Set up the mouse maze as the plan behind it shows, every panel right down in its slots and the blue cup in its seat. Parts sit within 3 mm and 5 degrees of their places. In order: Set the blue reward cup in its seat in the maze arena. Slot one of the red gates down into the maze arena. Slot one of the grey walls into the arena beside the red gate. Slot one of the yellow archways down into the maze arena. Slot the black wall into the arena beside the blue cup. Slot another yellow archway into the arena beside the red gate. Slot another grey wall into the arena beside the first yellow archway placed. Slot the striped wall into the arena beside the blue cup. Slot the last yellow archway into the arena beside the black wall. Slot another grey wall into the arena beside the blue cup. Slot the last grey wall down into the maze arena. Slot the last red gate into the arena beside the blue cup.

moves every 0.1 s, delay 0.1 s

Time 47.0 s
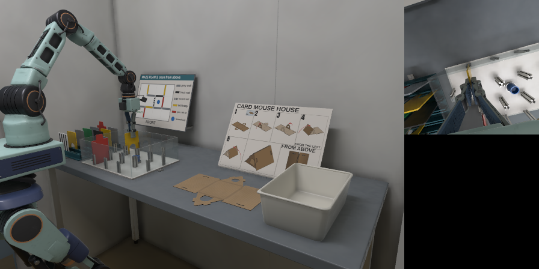C514 R414585603500600501579500438012e367461551

R500500500
hold
hold
hold
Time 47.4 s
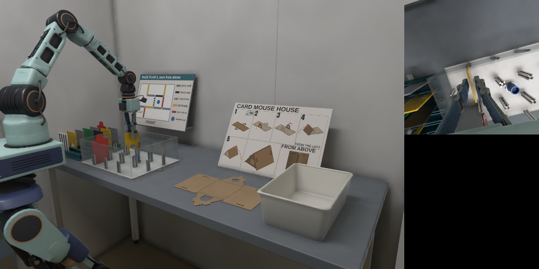C514 R414585603501600501579500438019e367461551

hold
R500489500
R500478500
R496467501500498500500
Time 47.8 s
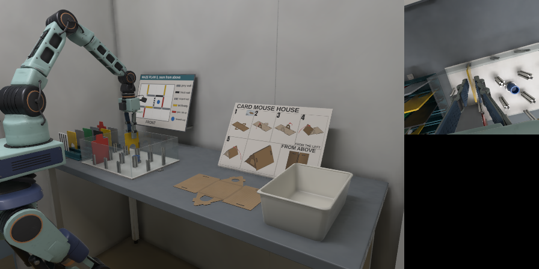C514 R414580603501600501579500438019e366459549

R492462503499496500500
R488468504499490500500
R484482505500485500500
R482492506500483500500
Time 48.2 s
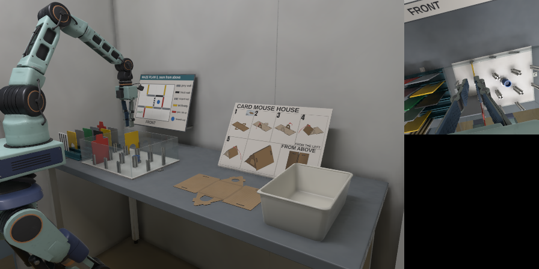C514 R410568604501600501585500447019e363454543

R482495506499482500500
R482496506499481500500
R482497507500482500500
R481499507500482501500
